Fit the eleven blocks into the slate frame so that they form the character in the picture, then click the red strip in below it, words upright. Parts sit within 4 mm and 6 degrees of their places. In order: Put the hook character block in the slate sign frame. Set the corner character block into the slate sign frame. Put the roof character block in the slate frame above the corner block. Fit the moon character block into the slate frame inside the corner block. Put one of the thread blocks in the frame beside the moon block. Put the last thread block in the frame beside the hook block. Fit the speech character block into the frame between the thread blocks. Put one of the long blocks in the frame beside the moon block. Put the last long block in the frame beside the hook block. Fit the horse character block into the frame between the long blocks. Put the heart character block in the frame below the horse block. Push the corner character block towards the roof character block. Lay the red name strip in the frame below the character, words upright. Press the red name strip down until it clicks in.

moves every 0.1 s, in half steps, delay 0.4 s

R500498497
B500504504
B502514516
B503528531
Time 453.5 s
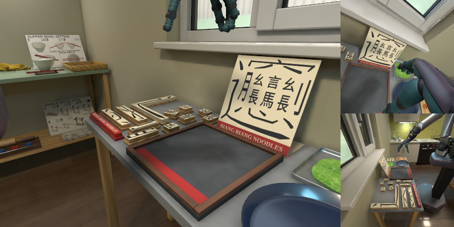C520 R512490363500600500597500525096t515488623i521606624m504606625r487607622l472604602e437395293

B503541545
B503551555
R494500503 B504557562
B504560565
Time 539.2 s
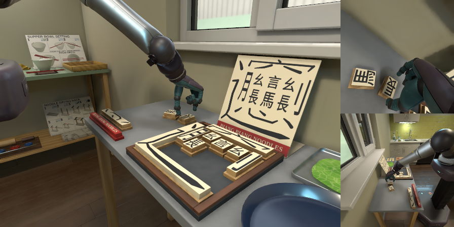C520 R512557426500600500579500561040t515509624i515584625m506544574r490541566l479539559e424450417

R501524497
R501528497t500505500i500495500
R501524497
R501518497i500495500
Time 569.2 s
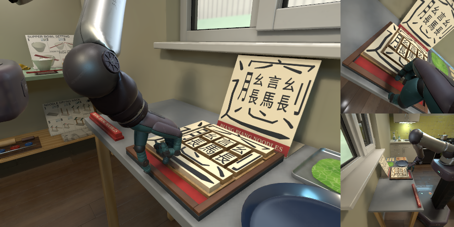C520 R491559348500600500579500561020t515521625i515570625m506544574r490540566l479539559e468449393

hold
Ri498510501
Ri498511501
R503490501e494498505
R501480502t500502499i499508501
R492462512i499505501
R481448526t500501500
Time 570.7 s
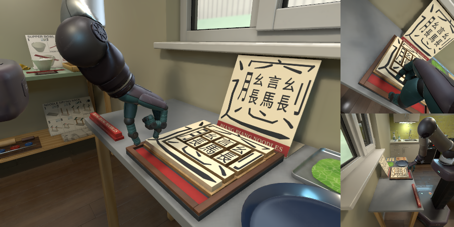C520 R481549364500600500579500561020t515523625i515572626m506544574r490540566l479539559e444434402

R405498614e326458476
R404500612e334464464
R404504612e347476458
R406510611e361490460
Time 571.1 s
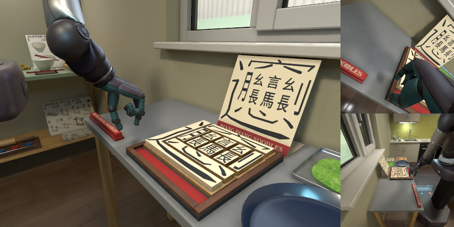C520 R466549383500600500579500562019t515523625i515571626m506544574r490540566l479539559e417427406

R413522603e378512474
R422534590e398532489
R442538566e427540503
R462534542e451538509
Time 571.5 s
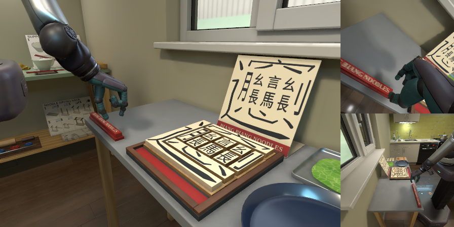C520 R452549401500600500579500562019t515523625i515571626m506544574r490540566l479539559e392422400

R479522523e475526507
R491512509e489514505
Re496508502
hold
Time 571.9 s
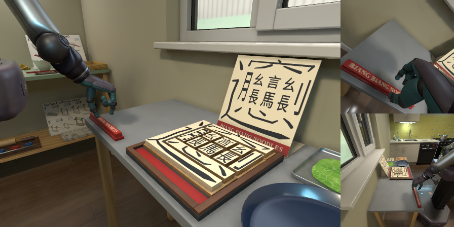C520 R441555413500600499579500562019t515523625i515571626m506544574r490540566l479539559e378427399

hold
hold
R502508499500498500500
R502516499
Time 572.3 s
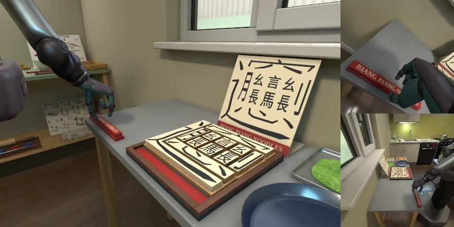C520 R440556415500600500579500562019t515523625i515571626m506544574r490540566l479539559e377429400

R502526499
R503528497t500505500i500494500
R503524497
R501518497t500505500i500494500
Rt500505500i500494500
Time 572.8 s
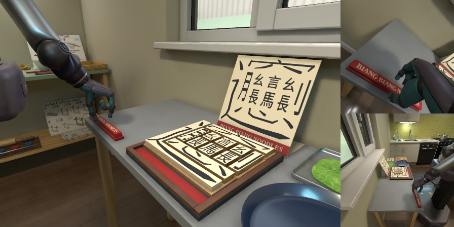C520 R440559415500600500578500562019t515523625i515571626m506544574r490540566l479539559e377431402

Rt500505500i500494500
Rt500505500i501493500
Rt500504499i500494498
Rt501510497i502488496m500500498r500501498l500500498
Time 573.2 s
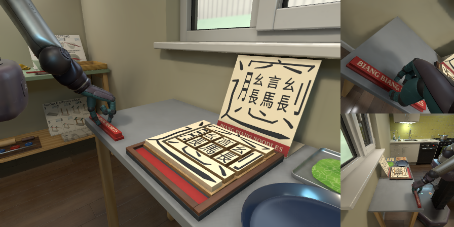C520 R440562415500600500578500563010t515528625i516564626m506544574r490540566l479539559e377435405

Rt502516494i503483493m500500497r500500497
Rt502518494i503483494l501500497
Rt501519494i502482494m500500497r500500497
Ri502482494m500500497r500500497l501500498
